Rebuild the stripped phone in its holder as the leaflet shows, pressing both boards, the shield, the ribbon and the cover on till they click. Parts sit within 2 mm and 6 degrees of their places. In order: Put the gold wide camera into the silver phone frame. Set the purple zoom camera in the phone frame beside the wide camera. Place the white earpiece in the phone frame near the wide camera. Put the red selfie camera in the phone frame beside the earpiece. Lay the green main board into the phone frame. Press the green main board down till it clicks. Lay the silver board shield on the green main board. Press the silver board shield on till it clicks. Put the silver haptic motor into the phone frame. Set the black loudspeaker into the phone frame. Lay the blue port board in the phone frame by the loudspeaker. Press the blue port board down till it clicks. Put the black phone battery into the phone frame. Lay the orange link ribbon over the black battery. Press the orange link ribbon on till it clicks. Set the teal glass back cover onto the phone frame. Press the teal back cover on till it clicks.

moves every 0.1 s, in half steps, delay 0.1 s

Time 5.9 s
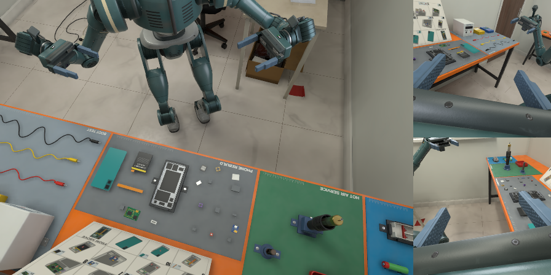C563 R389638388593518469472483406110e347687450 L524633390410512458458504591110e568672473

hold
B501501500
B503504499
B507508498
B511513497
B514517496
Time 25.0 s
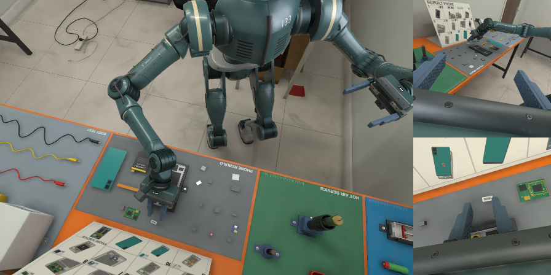C563 R447690269479576439405500532031e420650368 L599633339406512469469504595110e652672416

R487520484
R493514493498502502500
hold
R500502500500500500500
R500500502
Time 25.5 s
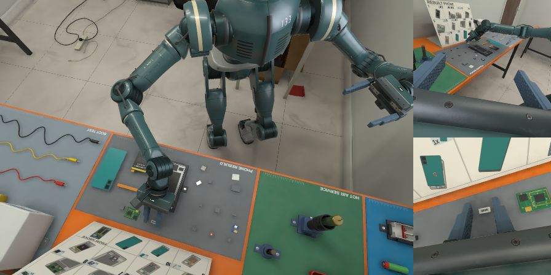C563 R445693267478575438406499533031e421651367 L599633339406512469469504595110e652672416

R500500500
R500508498
R499516496
R497518496
R498514498
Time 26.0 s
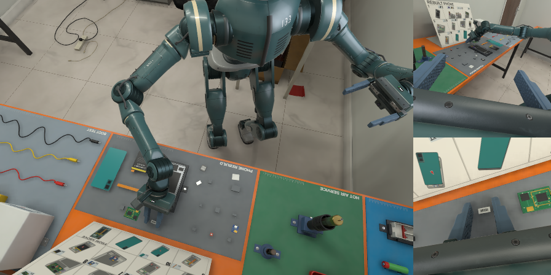C563 R445696266478576438406499533031e422652367 L599633339406512469469504595110e652672416

hold
R500502500
R500500500500500500486
hold
hold
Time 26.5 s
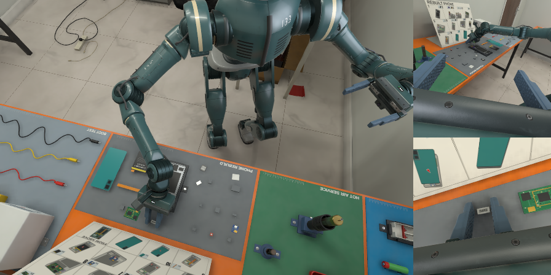C563 R445697266478576438406499533020e422652367 L599633339406512469469504595110e652672416

hold
hold
R500500500500500500497
R500500500500500500497
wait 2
R500486500
R500472502
R506468513500498500500
R513474526500496500500
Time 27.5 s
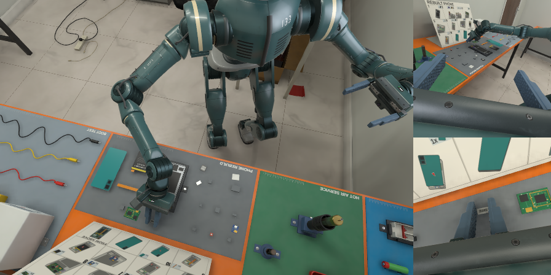C563 R445692267478576438405499532019e421650367 L599633339406512469469504595110e652672416

R517482542500494500500
R521492549500492500500
R520502545500494500500
R517508538500496500500
R511512527502496500500
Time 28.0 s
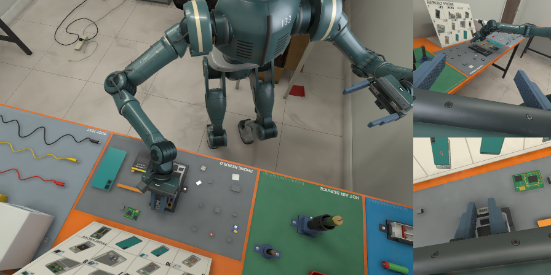C563 R450691279482575437404499527019e415648374 L599633339406512469469504595110e652672416

R507512515502496500500
R503508506
hold
hold
R500504500
R500508500
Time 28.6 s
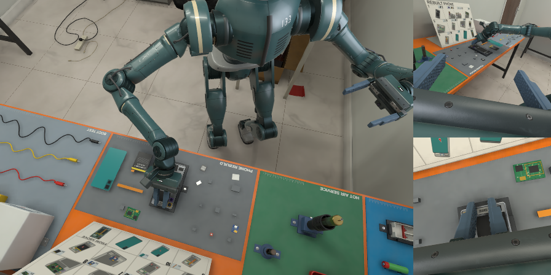C563 R451692281483576437403499526019e414648375 L599633339406512469469504595110e652672416

hold
hold
hold
R500500500500500500505
hold
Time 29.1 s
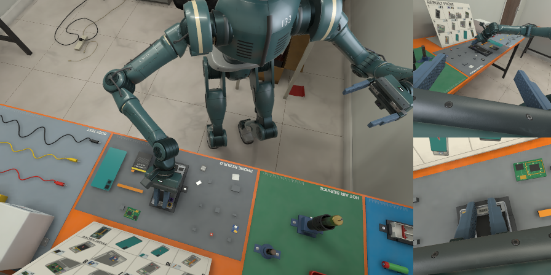C563 R451693281483576437403499526020e414648375 L599633339406512469469504595110e652672416

hold
hold
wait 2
R500492500
R504486497500500500496
R520482488
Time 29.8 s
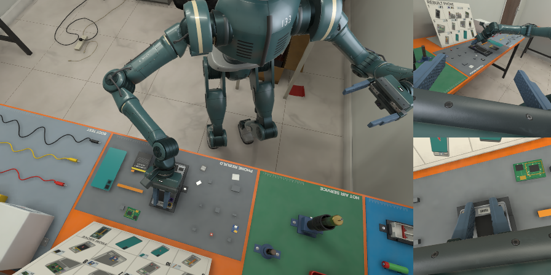C563 R451692281483576437403499526024e414648375 L599633339406512469469504595110e652672416

R543484477
R567488462
R581492454
R591494450
R591498450498500500500
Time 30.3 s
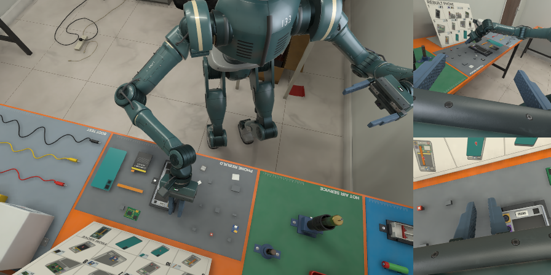C563 R470689271483576437403499526020e429654361 L599633339406512469469504595110e652672416

R587502453
R582504456
R571506462
R558508470
R541512479
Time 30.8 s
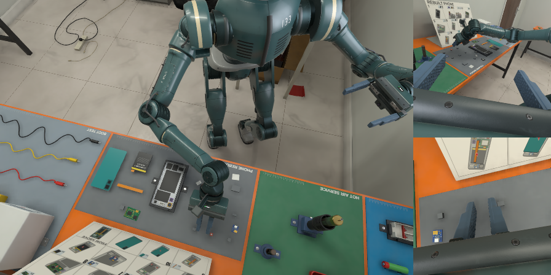C563 R489690260482575437403499526020e446657350 L599633339406512469469504595110e652672416

R526514485
R513508492
hold
hold
hold
hold
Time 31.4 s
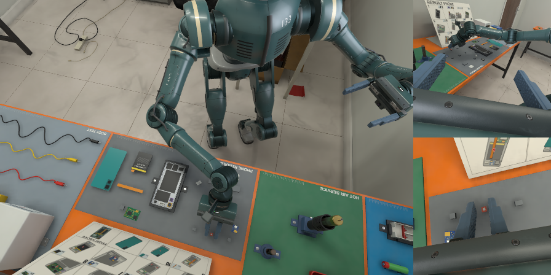C563 R494692258483575437403499526020e452657347 L599633339406512469469504595110e652672416

R499508496
R497514494
R497514496
R500510498
R500506498
hold
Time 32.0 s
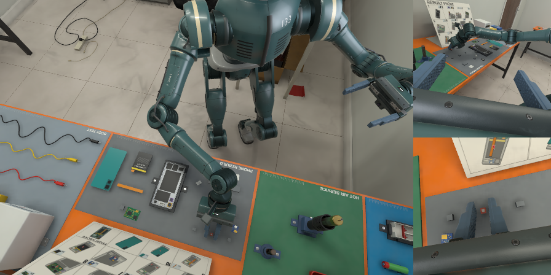C563 R494695257483575437403499525020e453658347 L599633339406512469469504595110e652672416

hold
R500500500500500500488
hold
hold
hold
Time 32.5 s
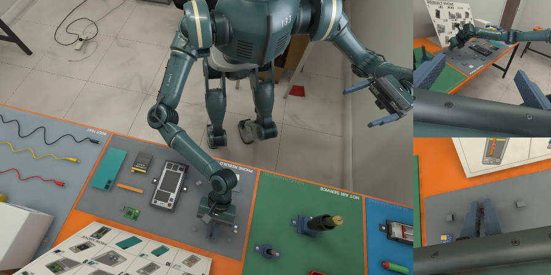C563 R494695257483575436403499525009e453658347 L599633339406512469469504595110e652672416

R500500500500500500497
hold
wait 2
R500492500
R496484503
R480480512
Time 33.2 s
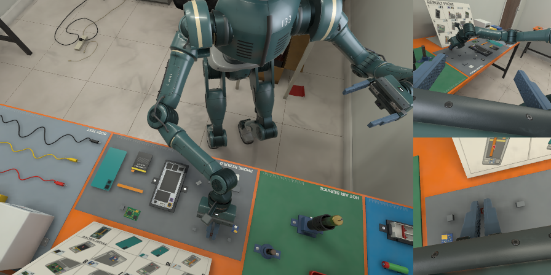C563 R494694257483575436403499525008e453658347 L599633339406512469469504595110e652672416

R461482521e454488516
R439488533
R422490542
R413496547
R411498548
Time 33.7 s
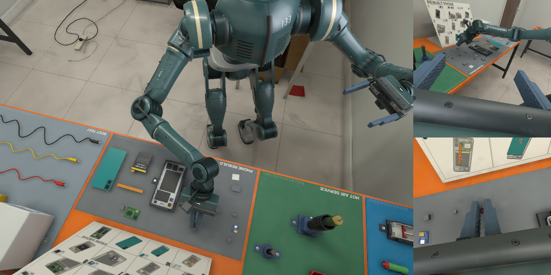C563 R478690265483575436403499525008e439656353 L599633339406512469469504595110e652672416

R413500547
R415502547
R420502544
R429504538500500500500
R443506532
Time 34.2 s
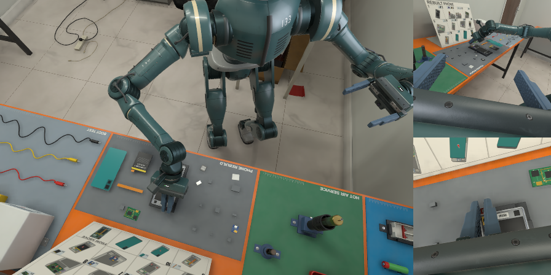C563 R453690278483575436403499525008e416649372 L599633339406512469469504595110e652672416

R454508526
R467508518
R477508510
R489506506
hold
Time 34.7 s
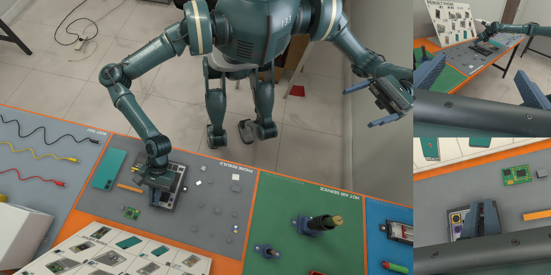C563 R445692283483575436403499525008e411645379 L599633339406512469469504595110e652672416

R500500500
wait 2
R500506500
R500508498
R500506500
R500502500
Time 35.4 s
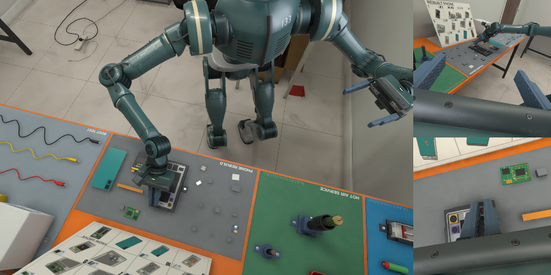C563 R445693282483575437403499525008e411645379 L599633339406512469469504595110e652672416

hold
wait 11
R500500500500500500505
hold
hold
hold
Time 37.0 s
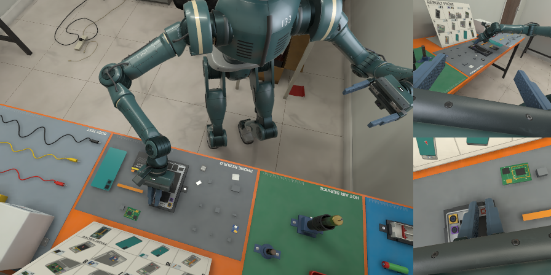C563 R445693282483575437403499525013e411645379 L599633339406512469469504595110e652672416

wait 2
R500494500
R498486498500500500540
R482480491500502500540
R462480480500504500540
R442488471500504500539
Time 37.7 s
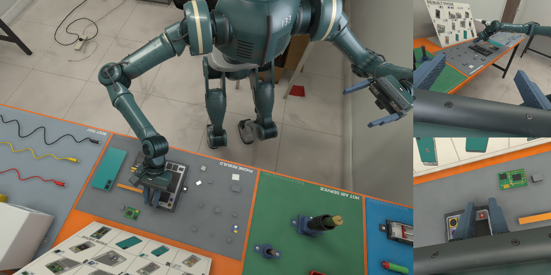C563 R442690281482575437404499526026e411644379 L599633339406512469469504595110e652672416

R432498467500506500500
R436506468
R449514472500504500500
R464520482
R480520491500502500500
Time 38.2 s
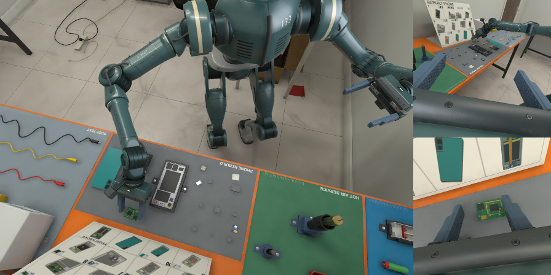C563 R426692272480576438405499530061e412645377 L599633339406512469469504595110e652672416

R491514497
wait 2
R500500500
hold
R499508496
R499516496
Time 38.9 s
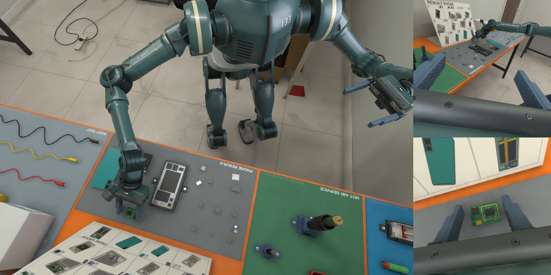C563 R425694272479576438405499531061e412645377 L599633339406512469469504595110e652672416

R499518496
R498514498
hold
hold
R500500500500500500486
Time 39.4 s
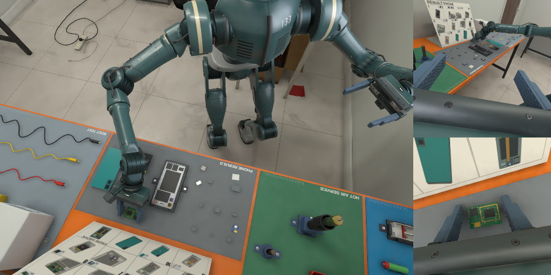C563 R424697271479576438405499531061e413647377 L599633339406512469469504595110e652672416

hold
hold
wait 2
R502500500500500500496
hold
R500500500
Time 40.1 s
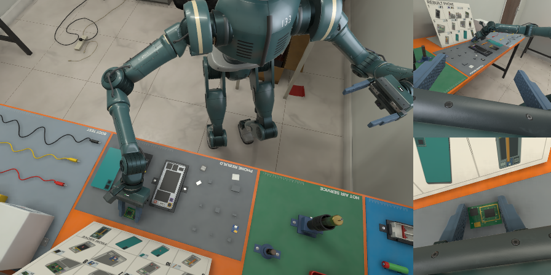C563 R425697271479576438405499531049e413647377 L599633339406512469469504595110e652672416

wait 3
R500486500
R502472502
R516470509502498500500
R534474519
R556482529500498500500
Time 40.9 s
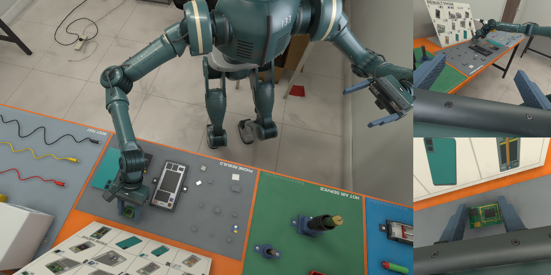C563 R426693272480576438405499530049e413645377 L599633339406512469469504595110e652672416

R571490537500496500500e493490507
R571496539500496500500
R563500534500496500500
R554508529
R544510523500498500500
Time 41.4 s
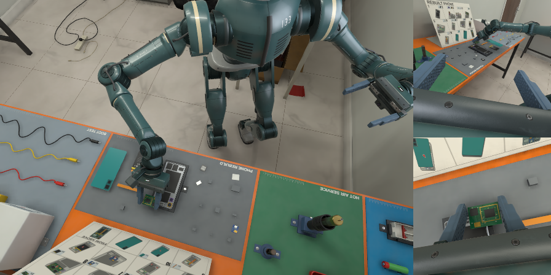C563 R443690282481576437404499527049e411644379 L599633339406512469469504595110e652672416

R531510515500498500500
R518510509
R507508505502498500500
R502504502
hold
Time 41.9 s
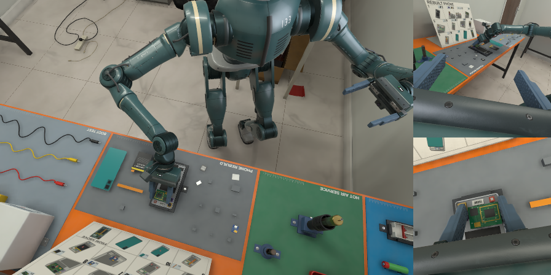C563 R450692286483576437403499526049e412646378 L599633339406512469469504595110e652672416

hold
R500502500498500500500
R500504500
R500504500498500500500
hold
hold
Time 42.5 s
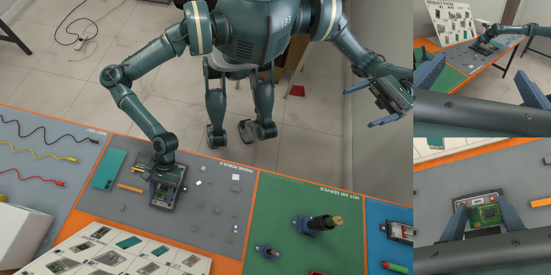C563 R450693286483575437403499526049e412646378 L599633339406512469469504595110e652672416

hold
R500500500500500500510
R500500500500500500505
hold
hold
hold
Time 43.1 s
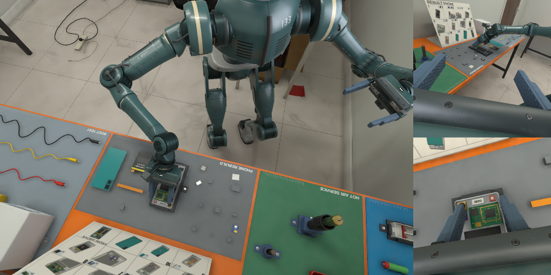C563 R450693286483575437403499526054e412646378 L599633339406512469469504595110e652672416

hold
R501500506
R504500511502500500470
hold
R500500502
hold
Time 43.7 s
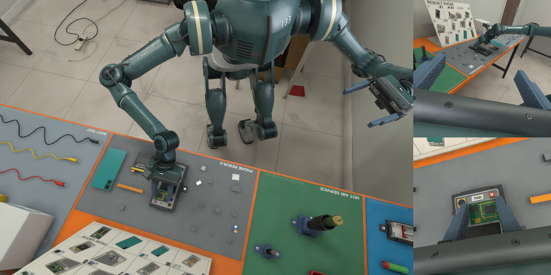C563 R451693287483576437403499525033e412645379 L599633339406512469469504595110e652672416

hold
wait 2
R500502500
R500506500
R500512502
R500516502
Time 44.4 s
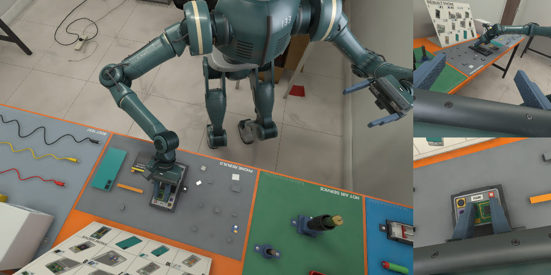C563 R451694287483576437403499526024e412646379 L599633339406512469469504595110e652672416

R500524502
R500530502
R500532502
R498534502
hold
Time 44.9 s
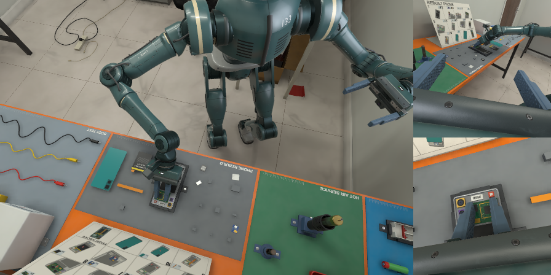C563 R451694287483574435403500526024e411646379 L599633339406512469469504595110e652672416

hold
R500510502
R504490501508500499513
R523480506506498499500
R545476513502496500500
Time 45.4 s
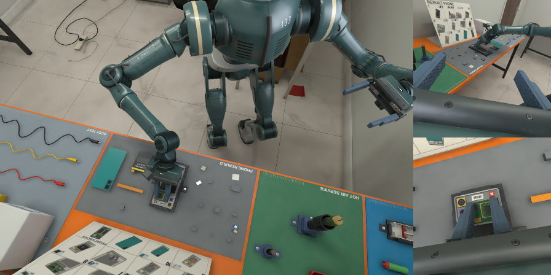C563 R452693287483576437403499526029e412646379 L599633339406512469469504595110e652672416

R570486519500494500500
R587492524500494500500
R596496526502496500500
R598498528502496500500e541528456
R598500526502496500500
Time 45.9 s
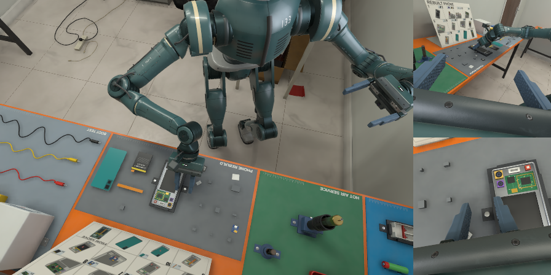C563 R476690295486577437402499520037e420653370 L599633339406512469469504595110e652672416

R598502526502496500500
R598504528502494500500
R596504526500494500500
R589506525500496500500e562522459
R583510522502496500500e556502458
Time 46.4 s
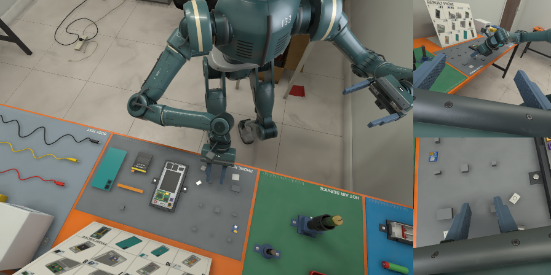C563 R502690303489577437401499516037e437661358 L599633339406512469469504595110e652672416

R570510519502496500500e546486460
R557512515500496500500e537478465
R540514511e524478474
R528514507502498498500e515482483
R515510504e507492493
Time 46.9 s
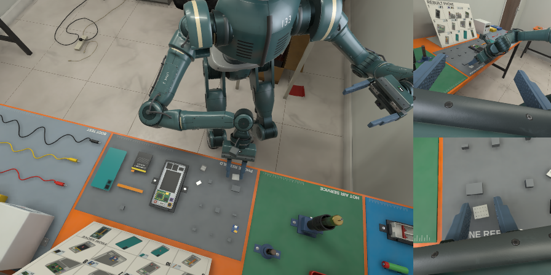C563 R516694306491578437401500513037e446656349 L599633339406512469469504595110e652672416

Re502496498
hold
hold
hold
R497510496
R497520492500498500486
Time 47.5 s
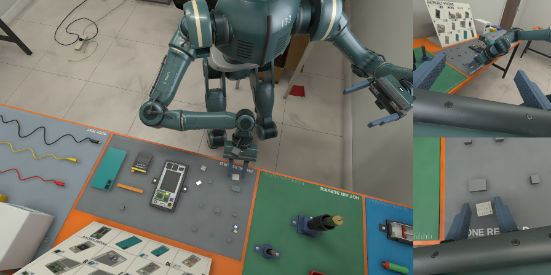C563 R517695306492578438401500513037e446656349 L599633339406512469469504595110e652672416

R497516494
R500506498
R500502500500500500496
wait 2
R500486500
R498472498
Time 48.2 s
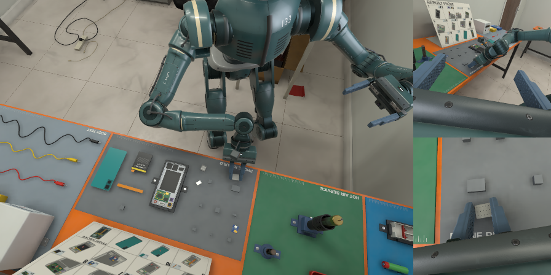C563 R516697306492578438401500512025e446656350 L599633339406512469469504595110e652672416

R479472493500504500500
R453480488
R426484482500504500500
R407488477500506500500
R398492475500506500500
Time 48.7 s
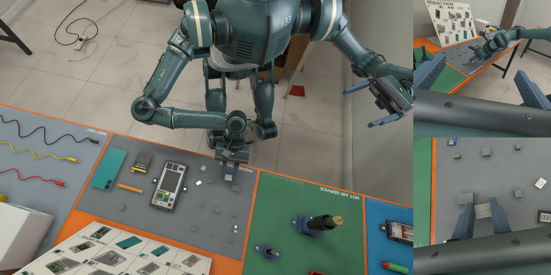C563 R504691302490578438401500515025e434651355 L599633339406512469469504595110e652672416

R399496477500504500500
R398498475498506500500
R398500475
R398500475500504500500
R399500477500506500500e457468548
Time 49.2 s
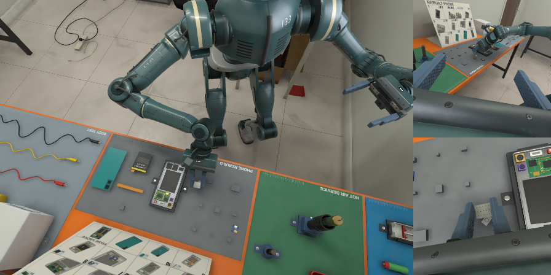C563 R479690296488578438402500519025e420646366 L599633339406512469469504595110e652672416

R407502477500506500500e466470540
R415504478500504500500
R430504483500504500500
R443506487
R460508491500504500500
